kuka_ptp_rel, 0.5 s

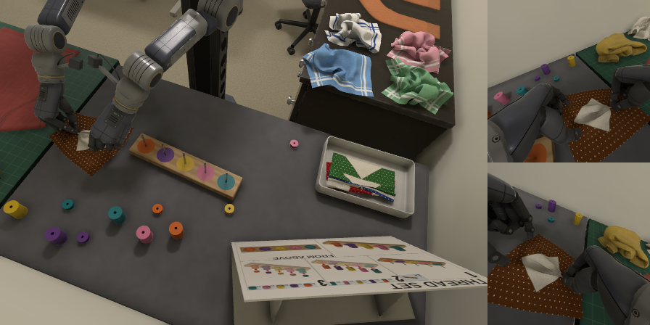R joints 20 19 -34 67 16 -43 19, 566 -115 16, 2 30 -95, 100 -8 0, 0, tips 14 41 125, 18 49 125, 6 45 63, -10 43 56, -22 42 51. L joints -23 24 10 63 12 -46 11, 576 0 51, -2 -38 -92, -100 6 0, 35, tips 15 -12 125, 15 -81 126, 6 -43 74, -10 -40 66, -21 -39 60. Torso joints 717. Base. Camera 890 443 740, -49 -9 -87, -33 94 9

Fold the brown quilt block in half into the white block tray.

R: PTP_REL {A1 2.37, A2 -0.65, A3 0.76, A4 1.32, A5 7.58, A6 -0.03, A7 -5.08}
R: SET_thumb({thumb_x -0.9, thumb_y -11.7, thumb_z 6.4})
R: SET_index({index_x -1.7, index_y 10.9, index_z 7.5})
L: PTP_REL {A1 -1.31, A2 0.71, A3 -0.77, A4 -0.61, A5 -4.85, A6 -0.27, A7 2.91}
L: GRIP(35.3)
